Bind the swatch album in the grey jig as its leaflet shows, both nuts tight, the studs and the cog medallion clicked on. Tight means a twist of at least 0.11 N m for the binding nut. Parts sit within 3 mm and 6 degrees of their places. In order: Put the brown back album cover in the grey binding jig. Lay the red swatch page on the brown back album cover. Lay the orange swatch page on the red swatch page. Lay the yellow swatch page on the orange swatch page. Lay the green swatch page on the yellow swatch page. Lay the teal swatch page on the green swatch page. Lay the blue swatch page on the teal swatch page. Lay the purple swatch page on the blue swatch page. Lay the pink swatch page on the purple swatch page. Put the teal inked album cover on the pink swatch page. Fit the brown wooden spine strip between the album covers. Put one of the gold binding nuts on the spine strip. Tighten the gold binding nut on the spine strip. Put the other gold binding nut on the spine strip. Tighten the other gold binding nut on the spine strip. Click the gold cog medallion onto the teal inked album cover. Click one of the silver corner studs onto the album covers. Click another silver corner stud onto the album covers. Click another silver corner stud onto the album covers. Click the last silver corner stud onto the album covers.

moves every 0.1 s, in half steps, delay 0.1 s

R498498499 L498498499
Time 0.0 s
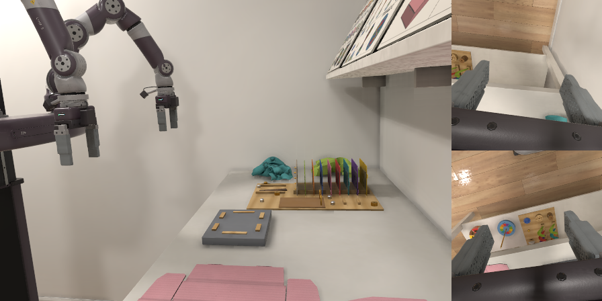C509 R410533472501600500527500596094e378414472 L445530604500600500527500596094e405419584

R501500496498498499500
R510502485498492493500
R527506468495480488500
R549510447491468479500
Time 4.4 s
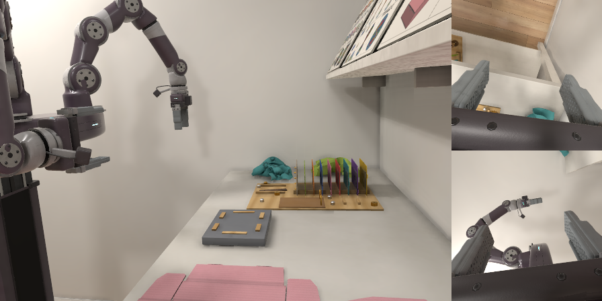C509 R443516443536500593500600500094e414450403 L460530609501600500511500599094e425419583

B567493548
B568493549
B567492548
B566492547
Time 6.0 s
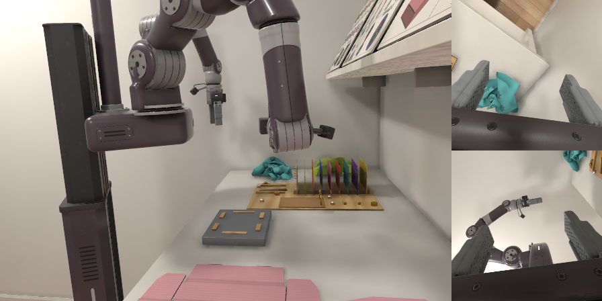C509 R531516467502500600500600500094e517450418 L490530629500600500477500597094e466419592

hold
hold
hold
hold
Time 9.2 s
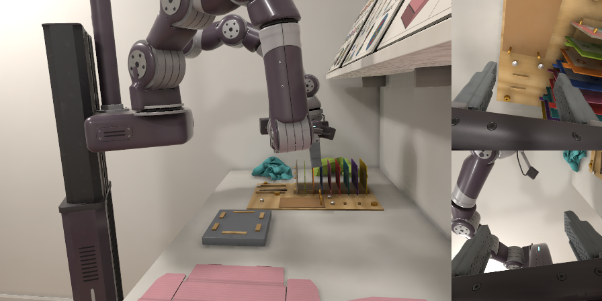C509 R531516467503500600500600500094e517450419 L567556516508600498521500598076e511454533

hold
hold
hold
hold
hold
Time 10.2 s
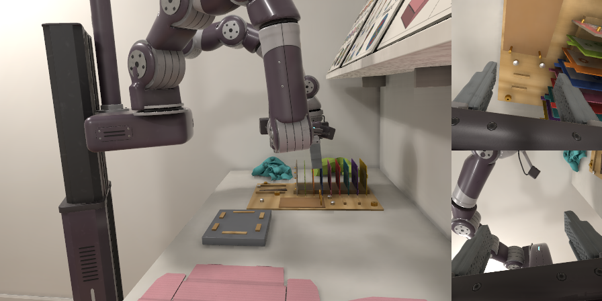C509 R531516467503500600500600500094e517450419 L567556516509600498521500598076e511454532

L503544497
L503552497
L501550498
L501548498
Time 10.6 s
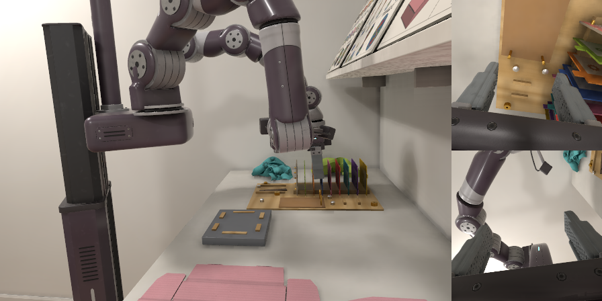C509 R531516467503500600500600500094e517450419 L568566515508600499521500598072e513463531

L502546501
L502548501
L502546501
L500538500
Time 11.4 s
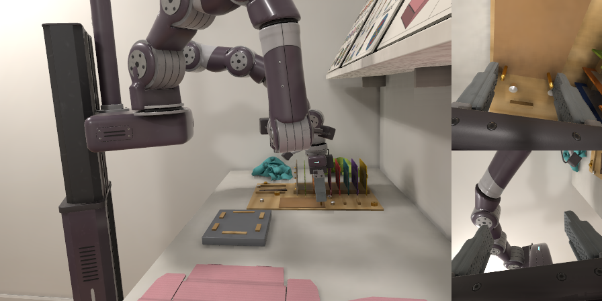C509 R531516467503500600500600500094e517450419 L569581515509600499521500598072e515476531

L497496500499500502460
L497498500499500502460
L499498502500500500460
L499498502501500498490
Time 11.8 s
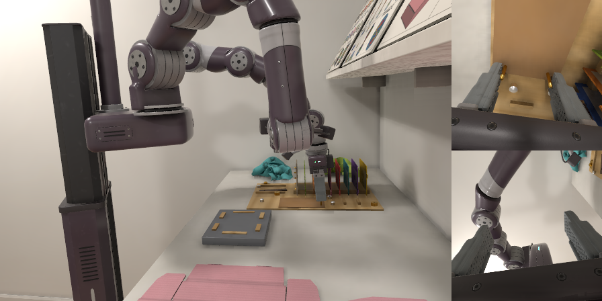C509 R531516467503500600500600500094e517450419 L569581514508600498521500598064e515476531

L499498502498500499490
L499498502498500499490
hold
hold
hold
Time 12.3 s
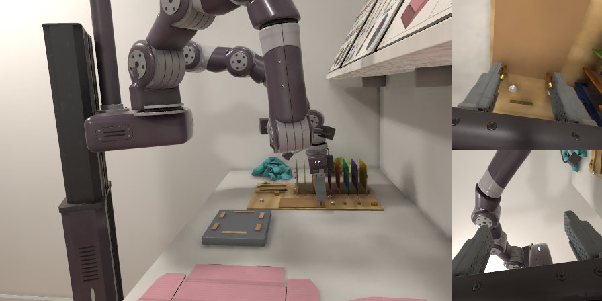C509 R531516467503500600500600500094e517450419 L569581515508600498521500598064e515476531

hold
L494472500499488502500
L484450497500472503500
L450456482502452504500
L415476465500438506500
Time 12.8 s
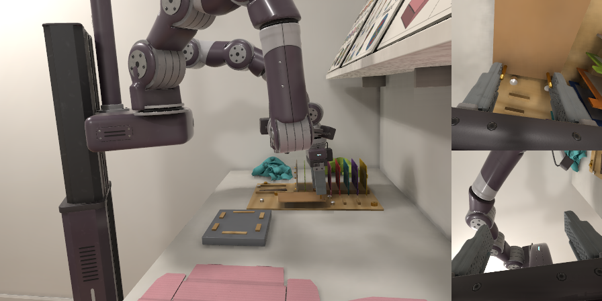C509 R531516467502500600500600500094e517450418 L565574513507600500501500600064e513467529

L397486455500432506500
L392490454500432506500
L393490457502432507500
L394490458502430507500
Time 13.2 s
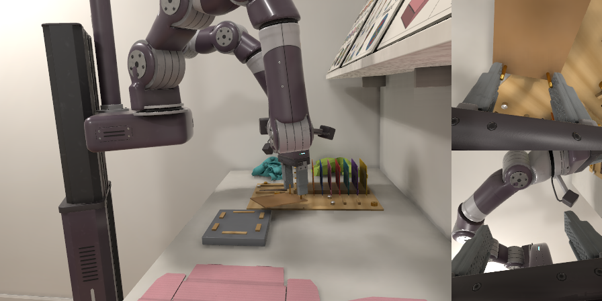C509 R531516467502500600500600500094e517450419 L543572503503600503452499588064e505457520

L394490455502430504500
L392492454505430504500
L394492455505432504500
L398494456505434504500
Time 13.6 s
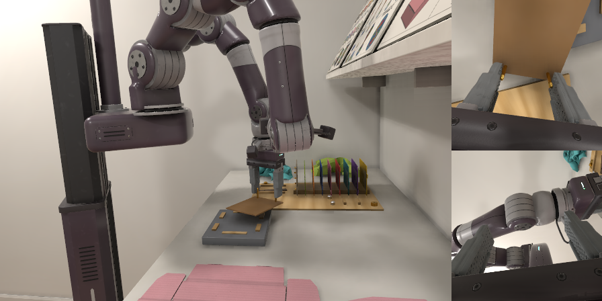C509 R531516467502500600500600500094e517450419 L524570494499600506418496558064e498452513

L420504467503442503500
L447514479503454503500
L474514491500472503500
L490504497
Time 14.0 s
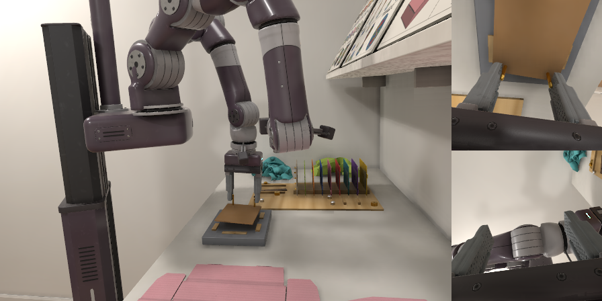C509 R531516467503500600500600500094e517450419 L509572488495600508402493521064e490452506

hold
hold
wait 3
L497500500
hold
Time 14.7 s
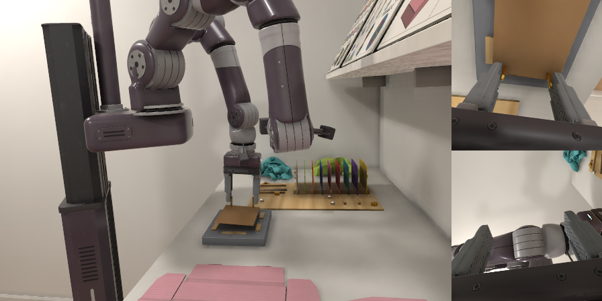C509 R531516467503500600500600500094e517450419 L509572488494600507402493521064e490452506

hold
hold
L499508504497500500500
L498518506496500499500
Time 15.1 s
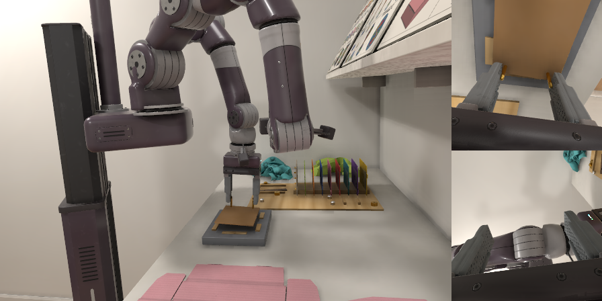C509 R531516467503500600500600500094e517450419 L509573488494600506402493521064e490453506

L498518506
L497514503497500500500
L500506503
L500502506500500500500
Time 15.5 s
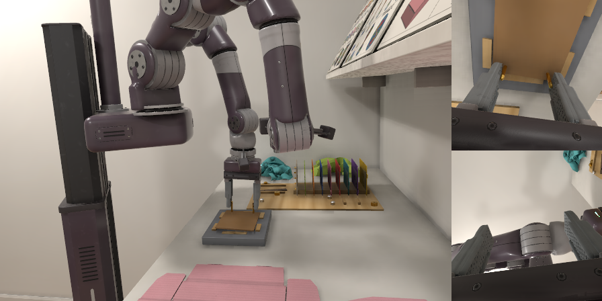C509 R531516467503500600500600500094e517450419 L509576488495600504402494521064e491455506

L500502506501500496500
L499504504502500491500
L497506503502500491500
L497504503502500491500
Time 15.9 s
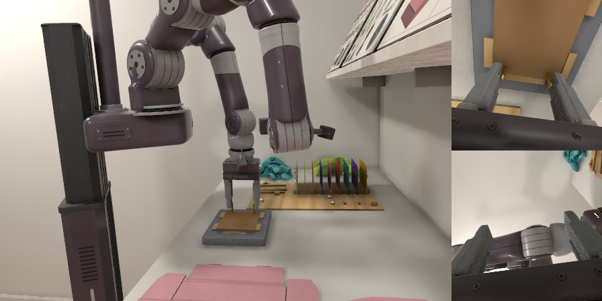C509 R531516466503500600500600500094e517450419 L509576488499600505402498520064e490455505

L497504503
hold
hold
L497502503
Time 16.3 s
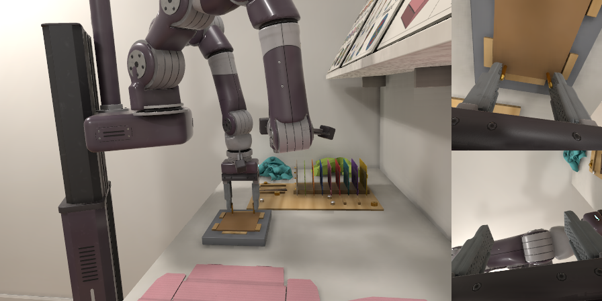C509 R531516467503500600500600500094e517450419 L509577488501600506402500520064e489455505

L497502503501500498516
hold
hold
hold
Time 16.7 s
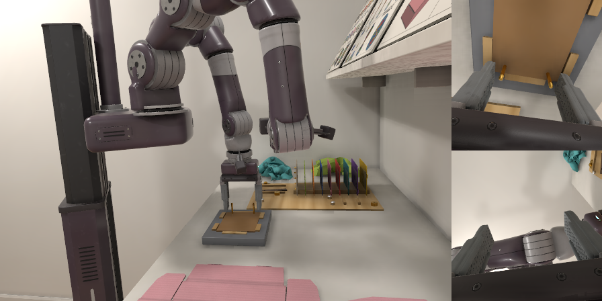C509 R531516467503500600500600500094e517450419 L509577489502600506402500520080e489455504

L497494500
L497474500
L498452499
L497440497497500500500
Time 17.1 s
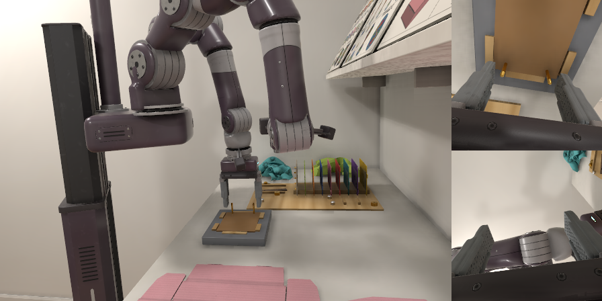C509 R531516467503500600500600500094e517450419 L509572488502600506402501520080e488451506

L497436500493500502500
L495424512486500504500
L493412520481500505460
L494406526479500506460
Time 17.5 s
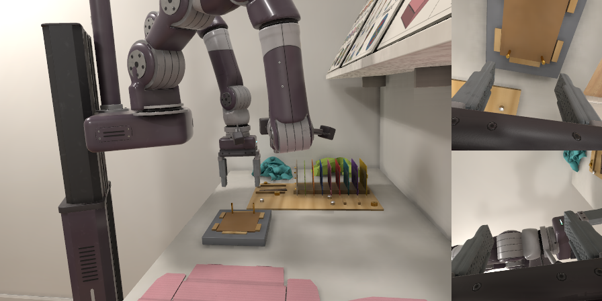C509 R531516467502500600500600500094e517450419 L508559489501600499402501520079e486441510

L492404528479500506460
L492402528479500506460
L492406528479500506500
L494420523482500506500
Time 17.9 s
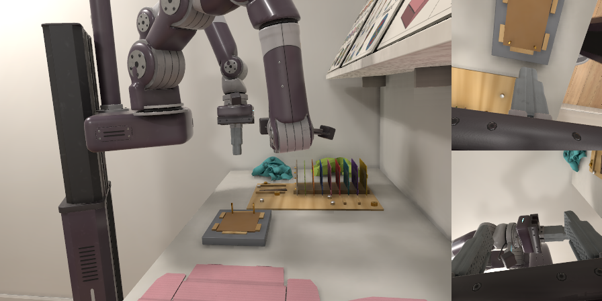C509 R531516467502500600500600500094e517450419 L507535496497598481402501520000e477421529

L495436519486500504500
L497464510
L497488503
L499498502
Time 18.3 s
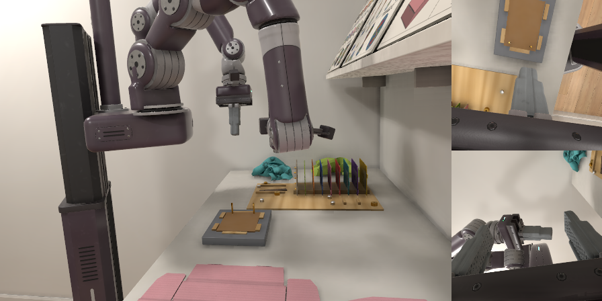C509 R531516467502500600500600500094e517450419 L507527498496597475402501520000e473417535

L499498502
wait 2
L497500503
L497500503
L497498503
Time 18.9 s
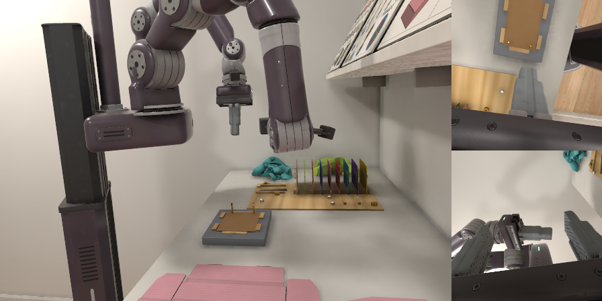C509 R531516467503500600500600500094e517450419 L507527498495597475402500520000e473417535

hold
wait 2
R499502502 L499502502
R499510502e500512500 L499512502e504510498
R499522502e500526500 L499524502e504524498
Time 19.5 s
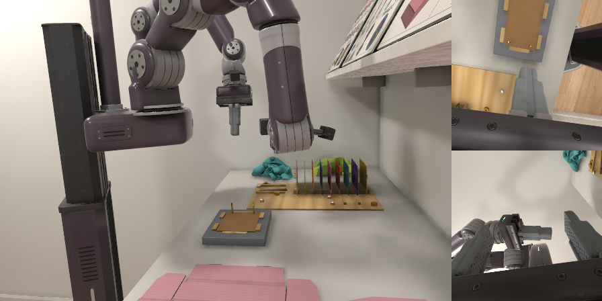C509 R531517467503500600500600500094e517450419 L507527498495597475402500520000e473417535

R496536502e501538498 L496536502e504536498
R496544502e503546497 L496544502e505540497
R499542502e501542498 L496542502e505540497
R499534502e500536500 L499534502e500536500
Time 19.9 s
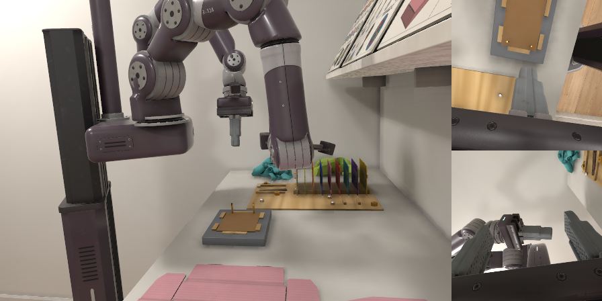C509 R531526467503500600500600500094e517460418 L507537498495597475402500520000e474425534

R497532503e500536500 L499534502e500536500
R496534502e500536500 L499534502e500538500
R497534500e500536500 L499534502e500536500
R499534502e500536500 L499534502e500536500
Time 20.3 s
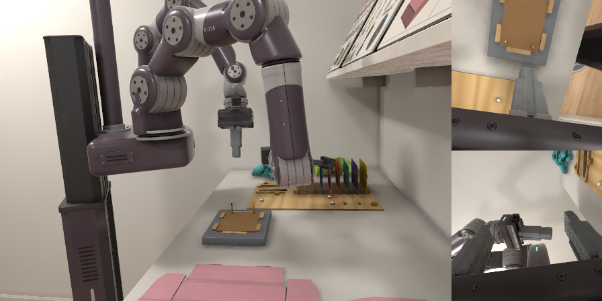C509 R531533467502500600500600500094e517466418 L507544498495597475402500520000e474431534

R499532502e500534500 L496532502e500534500
R497532503e500534500 L496532502e500534500
R496530502e500534500 L499532502e500534500
R497534500e500536500 L499534502e501538498
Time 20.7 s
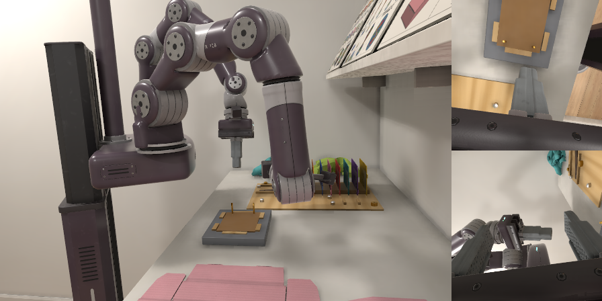C509 R531540467503500600500600500094e517473418 L507551498495597475402500520000e474439534

R499534502e500538500 L499534502e500538500
R499536502e500538500 L497536500e500538500
R499534502e500536500 L497536500e500538500
R497536500e500538500 L496536502e500538500
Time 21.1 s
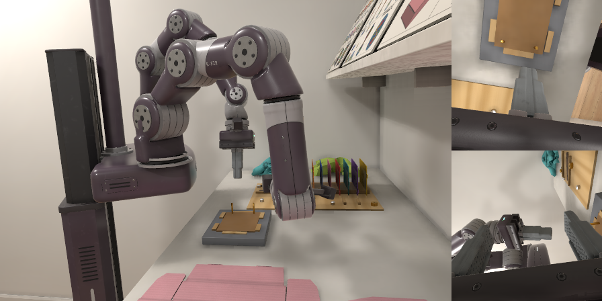C509 R531549467503500600500600500094e517483418 L507560498495597475402500520000e474449534

R496530502e499532502 L497528503e497534503
R497518503e496522502 L497518503e495526503
R499504502 L499506502
hold
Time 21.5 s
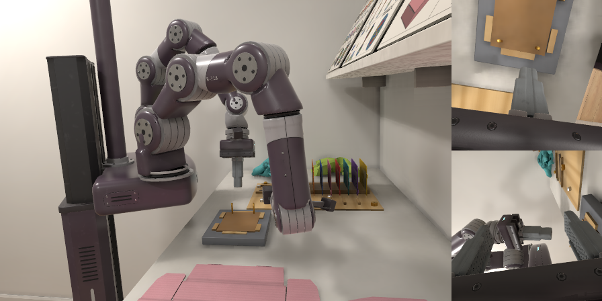C509 R531553467503500600500600500094e517488419 L507564498495597475402500520000e473453535

hold
hold
hold
R520502520495500481460
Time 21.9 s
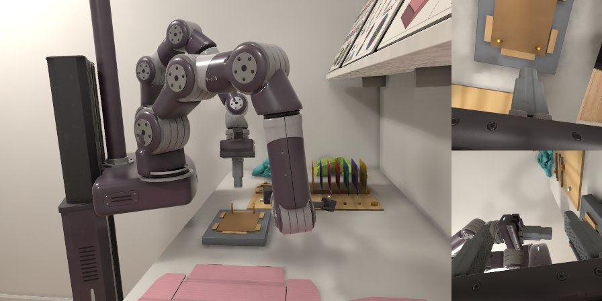C509 R531553467503500600500600500094e517488419 L507564498495597475402500520000e473454535

R546504539491500461460
R565508550490502447460
R574510555488502440463
R577510557486502436500
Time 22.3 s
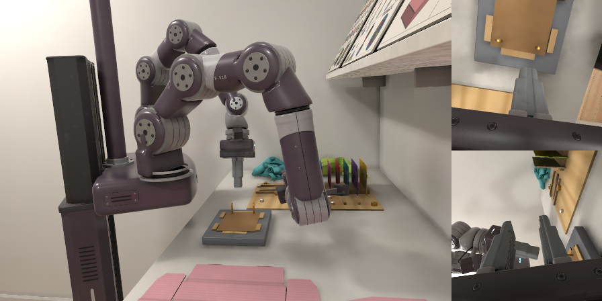C509 R544555476503506600535594494017e523487429 L507564498495597475402500520000e473454535

R577508557486502436500
R580508557486504433500
R580508557486504433500
R580508557487504434500
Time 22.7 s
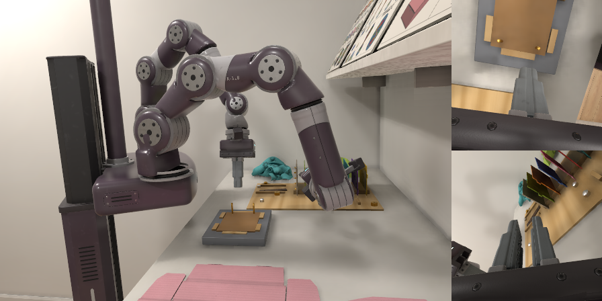C509 R561557488508513599574566485017e529488440 L507564498495597475402500520000e473454535

R580508560486504436500
R578510566486504436500
R573512572488502440500
R559516579490502450500
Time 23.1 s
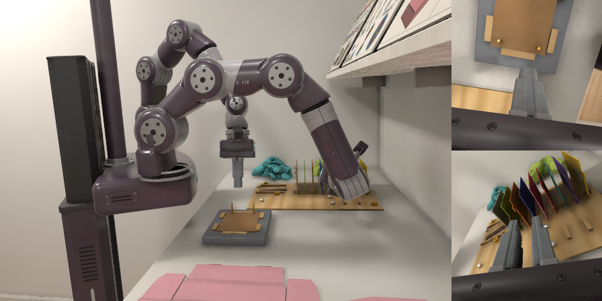C509 R578559502515517598595525481017e533492451 L507564498495597475402500520000e473454535

R547520581491504458500
R532520577493504468500
R520516566495502481500
R509510542498502490500
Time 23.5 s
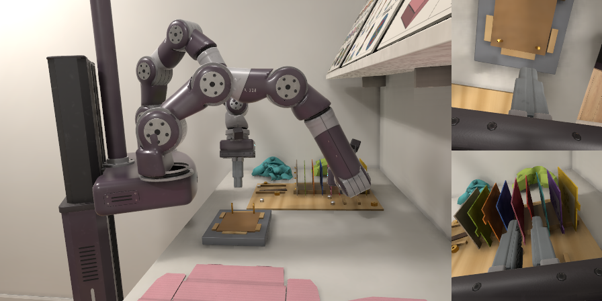C509 R586563517519517597598503480017e535497460 L507565498495597475402500520000e473454535

R503502515
hold
hold
R504498514498502499500
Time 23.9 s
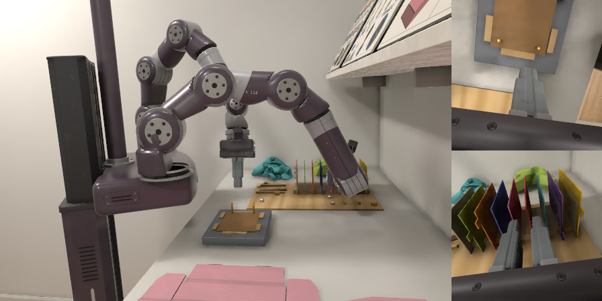C509 R587564520520517596598500480017e536498463 L507565498495597475402500520000e473454535

R508500531497502497500
R513504550
R511508561
R511510561
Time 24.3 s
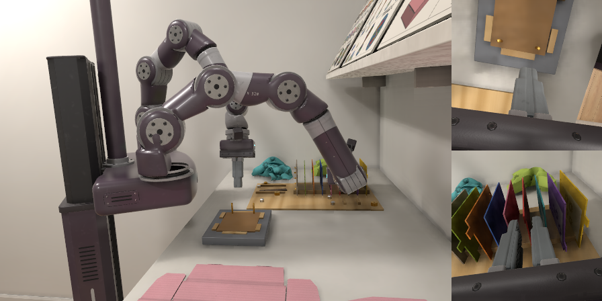C509 R589565529521518596598499479017e536500469 L507565498495597475402500520000e473454535

R509508555
R506504534
R500502516
R499500504
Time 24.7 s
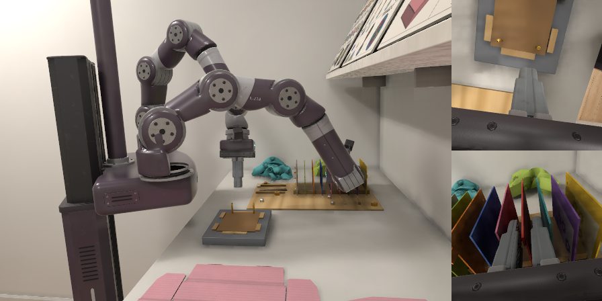C509 R591566537521518596598499479017e536503474 L507565498495597475402500520000e473454535

R499498502
hold
R497498500500500500483
hold
hold
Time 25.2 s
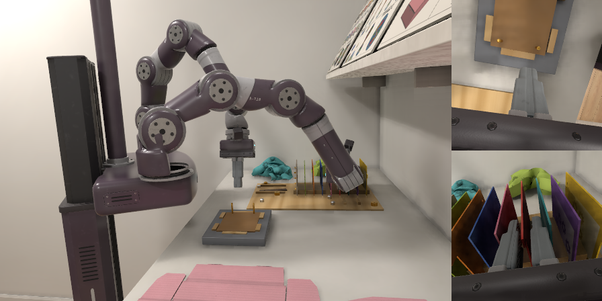C509 R591567538521518596598499479006e536503474 L507565498495597475402500520000e473454535

hold
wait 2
R497476495
R494456482
R488462446
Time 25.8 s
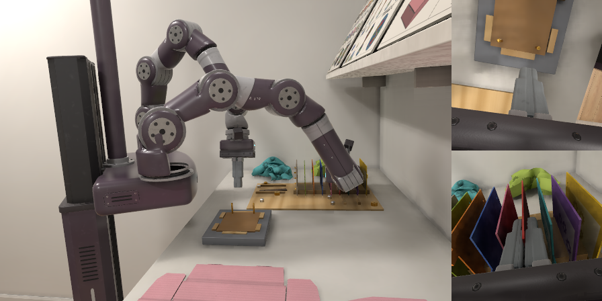C509 R591564537521518596598499479006e535499473 L507565498495597475402500520000e473454535

R481480408
R476490386
R472492378
R471494376500498503500
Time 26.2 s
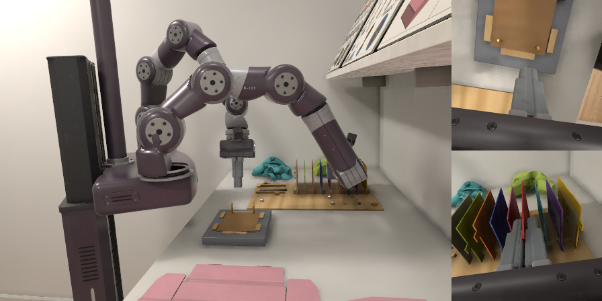C509 R588560520522518596598499478006e534495463 L507565498495597475402500520000e473454535

R464492378502498507500
R445496391505500525500
R427498407507502548500
R410500424510502566500
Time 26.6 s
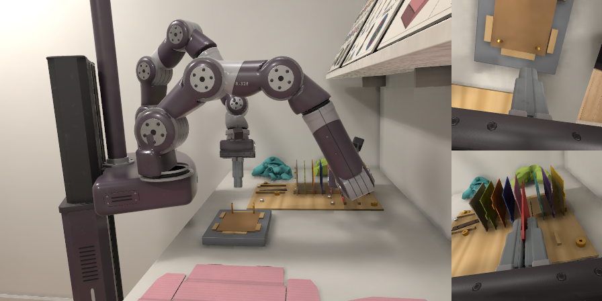C509 R580559494521518596597507478006e531492447 L507565498495597475402500520000e473454535

R403500442512502576500
R400500448513502578500
R399502446513502581500
R399500446514502580500
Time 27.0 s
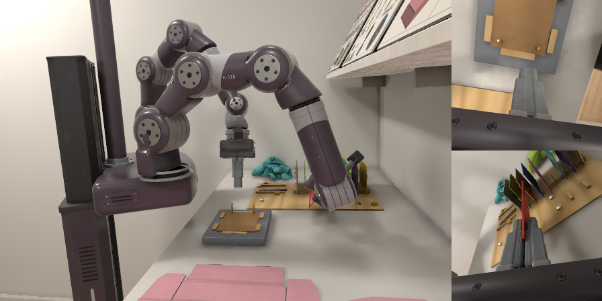C509 R557560478513520597575563477006e523487432 L507565498495597475402500520000e473454535

R399500446514500580500
R399500446513500581500
R398502451513502578500
R392504467510502563500
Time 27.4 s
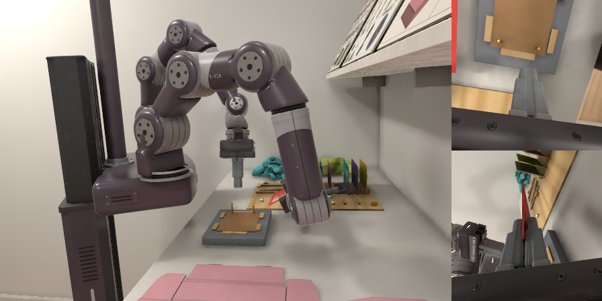C509 R536561466506516599526595483006e516487419 L507565498495597475402500520000e473454535

R392506485507500545500
R408508504504498527500
R429508513
R454506514
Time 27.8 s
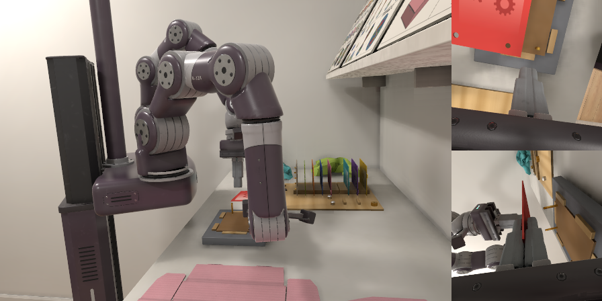C509 R516563463504512599498599488006e508489412 L507564498495597475402500520000e473454535

R470506511
R482506506
R490506502e506508487 Le499500502
R496504502
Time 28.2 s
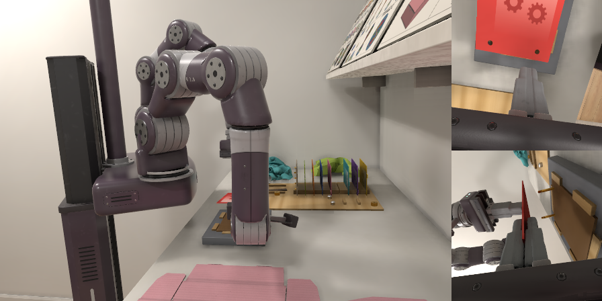C509 R511565465503512599498599488006e506490411 L507564498495597475402500520000e473454535

hold
hold
hold
hold
hold
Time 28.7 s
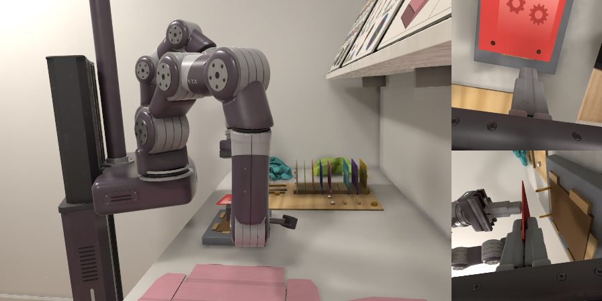C509 R511565465503512599498599488006e507490409 L507565498495597475402500520000e473454535

R499498502
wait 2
R497508500
R496518499
R496518499500498500500
R496512499
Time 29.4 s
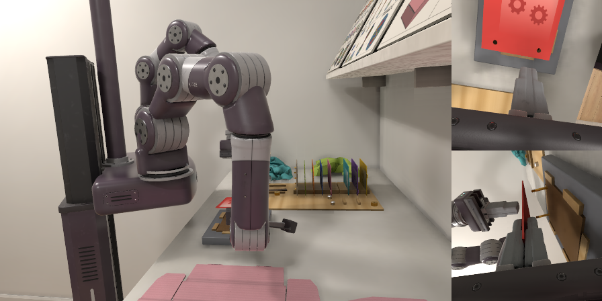C509 R510568465502512599498599488006e507493409 L507564498495597475402500520000e473454535

R497506500
hold
hold
hold
R500502500
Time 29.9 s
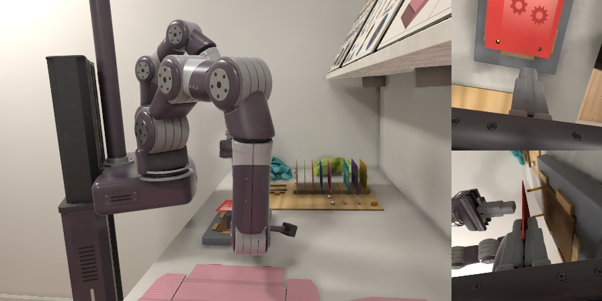C509 R510569464502512599498599488006e508494408 L507564498495597475402500520000e473454535

R500508500
R499510502
R497508503
R499504502
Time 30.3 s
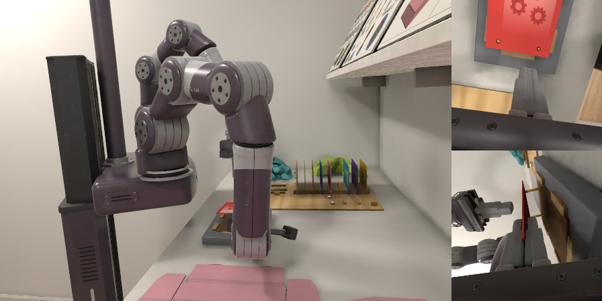C509 R510571464502512599498599488006e508496408 L507565498495597475402500520000e473454535

hold
hold
hold
R497512503492500501500
R497524503486500501500
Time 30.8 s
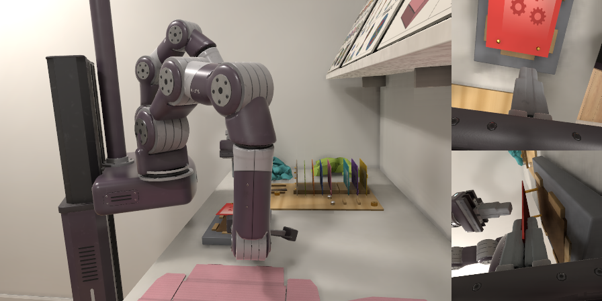C509 R510572464502513599498599487006e508496408 L507565498495597475402500520000e473454535

R497520503487500503500
R497508503493500502515
R499500502497500500506
hold
